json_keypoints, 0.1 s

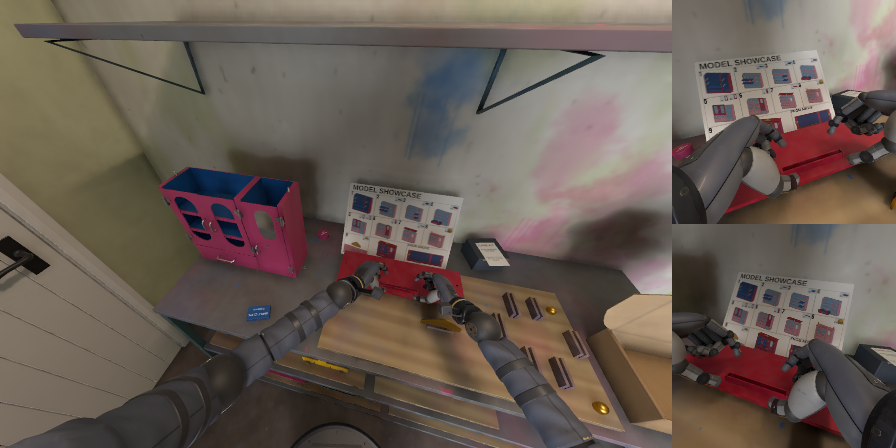R 539 -255 916, 39 50 -77, 92 -20 34, 28, tips 15 17 124, 15 76 125, 6 43 74, -10 40 66, -22 39 60. L 563 -151 915, 15 -62 -77, -92 20 -34, 28, tips 15 -17 125, 15 -76 125, 6 -43 75, -10 -40 67, -22 -39 60. Base. Camera 133 2 1570, 73 2 -68, 3 -100 0
{"right": {"points": [491.8, -314.7, 1008.7, 517.0, -250.3, 907.8, 560.7, -260.0, 923.8], "thumb": [15.1, 17.1, 124.5], "index": [14.8, 76.0, 125.3], "middle": [6.3, 43.3, 74.3], "ring": [-9.6, 40.3, 66.2], "little": [-21.5, 39.4, 59.5]}, "left": {"points": [546.1, -76.6, 1008.0, 541.5, -146.0, 907.4, 585.5, -155.9, 923.5], "thumb": [14.8, -17.1, 124.6], "index": [15.3, -76.5, 125.0], "middle": [6.1, -43.5, 74.7], "ring": [-10.0, -40.1, 66.6], "little": [-21.6, -39.0, 60.0]}, "base": [0.0, 0.0, 0.000]}

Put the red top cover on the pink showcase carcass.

{"right": {"points": [491.9, -314.8, 1005.6, 517.3, -250.5, 904.7, 560.6, -260.1, 920.5], "thumb": [15.2, 17.1, 124.5], "index": [14.5, 75.8, 125.3], "middle": [6.2, 43.4, 73.8], "ring": [-9.7, 39.7, 66.3], "little": [-21.2, 39.5, 59.7]}, "left": {"points": [546.2, -76.8, 1005.9, 541.6, -146.2, 905.2, 585.6, -156.0, 921.4], "thumb": [15.1, -16.9, 123.9], "index": [15.5, -76.4, 124.9], "middle": [6.1, -43.5, 74.8], "little": [-21.4, -39.0, 60.1]}}
